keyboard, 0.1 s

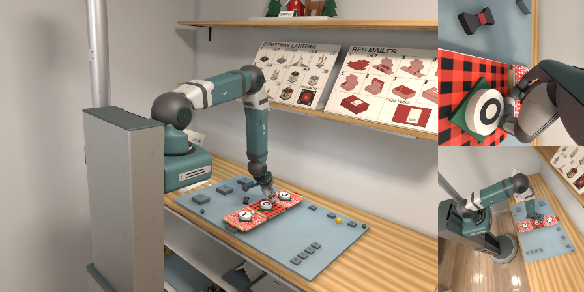R 278 658 1281, 49 86 -14, 12 9 99, 3, tips 18 34 106, 18 60 107, 7 44 67. Base. Camera 1582, 2 30 95, 100 -5 0

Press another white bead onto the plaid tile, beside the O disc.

> x2
